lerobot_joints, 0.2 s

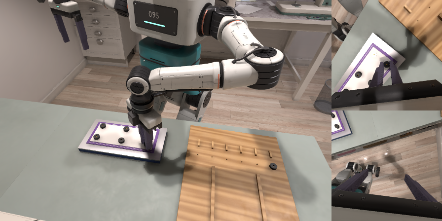R joints 122 80 -93 129 -67 108 -127, 299 -329 230, 0 0 -100, 0 -100 0, 128. L joints 91 42 -99 104 -91 82 -137, 451 180 46, 0 0 -100, 33 95 0, 20. Torso joints 323. Base. Camera 766 479 587, -61 -42 -67, -57 82 0
{"right_j1.pos": 122.4, "right_j2.pos": 79.9, "right_j3.pos": -93.2, "right_j4.pos": 128.9, "right_j5.pos": -66.8, "right_j6.pos": 108.3, "right_j7.pos": -127.3, "right_grip.pos": 100, "left_j1.pos": 90.7, "left_j2.pos": 41.8, "left_j3.pos": -98.6, "left_j4.pos": 103.6, "left_j5.pos": -91.3, "left_j6.pos": 82.0, "left_j7.pos": -137.2, "left_grip.pos": 16, "t1.pos": 323.4, "forward.pos": 0.0, "left.pos": 0.0, "turn_left.pos": 0.0}

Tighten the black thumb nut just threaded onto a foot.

{"right_j1.pos": 122.4, "right_j2.pos": 79.9, "right_j3.pos": -93.2, "right_j4.pos": 128.9, "right_j5.pos": -66.8, "right_j6.pos": 108.3, "right_j7.pos": -127.3, "right_grip.pos": 100, "left_j1.pos": 90.7, "left_j2.pos": 41.8, "left_j3.pos": -98.6, "left_j4.pos": 103.6, "left_j5.pos": -91.4, "left_j6.pos": 82.0, "left_j7.pos": -137.9, "left_grip.pos": 24, "t1.pos": 323.4, "forward.pos": -0.2, "left.pos": 0.0, "turn_left.pos": 0.0}
